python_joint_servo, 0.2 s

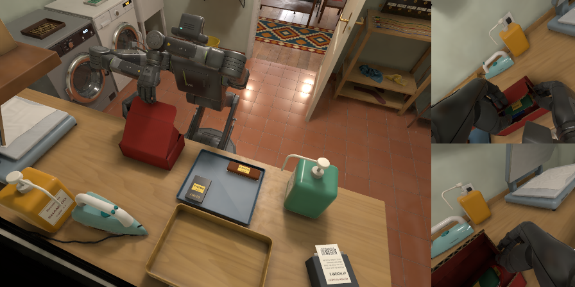R joints 122 44 -96 135 44 -96 166, 517 -132 123, 70 44 -56, 53 -85 0, 2, tips 15 37 125, 22 56 126, 4 52 125, -12 49 121, -28 49 109. L joints 143 8 -89 87 93 -93 81, 463 -57 239, 4 0 -100, -100 -4 -4, 20, tips 15 -29 124, 21 -64 125, 4 -65 125, -12 -65 122, -28 -67 109. Torso joints 177. Base. Camera 1096 471 897, -60 -21 -77, -36 93 3
right.servo_j([2.122, 0.761, -1.682, 2.348, 0.776, -1.680, 2.903])
right.gripper.move(0.002)
right.move_thumb(0.015, 0.037, 0.125)
right.move_index(0.022, 0.056, 0.126)
right.move_middle(0.004, 0.052, 0.125)
right.move_ring(-0.012, 0.049, 0.121)
right.move_little(-0.028, 0.049, 0.109)
left.servo_j([2.497, 0.138, -1.546, 1.514, 1.632, -1.629, 1.407])
left.gripper.move(0.020)
left.move_thumb(0.015, -0.029, 0.124)
left.move_index(0.021, -0.064, 0.125)
left.move_middle(0.004, -0.065, 0.125)
left.move_ring(-0.012, -0.065, 0.122)
left.move_little(-0.028, -0.067, 0.109)
torso.move(0.177)
base.move(0.000, 0.000, 0.000)

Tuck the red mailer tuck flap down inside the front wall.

right.servo_j([2.123, 0.764, -1.679, 2.346, 0.778, -1.674, 2.897])
right.gripper.move(0.000)
right.move_thumb(0.016, 0.047, 0.122)
right.move_index(0.020, 0.046, 0.124)
right.move_middle(0.004, 0.052, 0.124)
right.move_little(-0.027, 0.049, 0.109)
left.servo_j([2.528, 0.161, -1.598, 1.716, 1.544, -1.568, 1.580])
left.move_index(0.021, -0.065, 0.126)
left.move_ring(-0.012, -0.064, 0.121)
